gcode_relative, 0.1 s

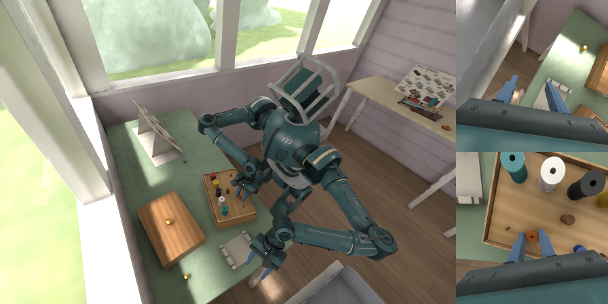R 319 57 75, 20 5 -98, 29 -96 1, 27. L 468 370 159, 37 11 -92, 30 -95 1, 56. Base. Camera 723 483 949, -41 -58 -70, -86 51 8

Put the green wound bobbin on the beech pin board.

T1 G91 G1 X-0.1 Y0.0 Z5.9 A0.0 B0.0 C0.0 S43.7
